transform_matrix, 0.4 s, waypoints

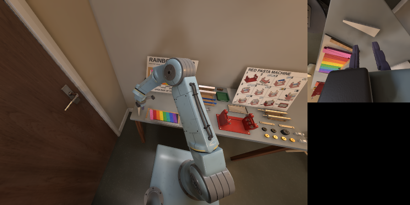R 434 384 47, 0 0 -100, 65 76 0, 29. Camera 12 200 724, 58 13 -80, 22 -98 0
matrix: -0.762 0.647 0.003 0.434 0.647 0.762 0.000 0.384 -0.003 0.002 -1.000 0.047; gripper: 0.029

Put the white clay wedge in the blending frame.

matrix: -0.999 -0.042 0.003 0.457 -0.042 0.999 0.000 0.407 -0.003 0.000 -1.000 0.039
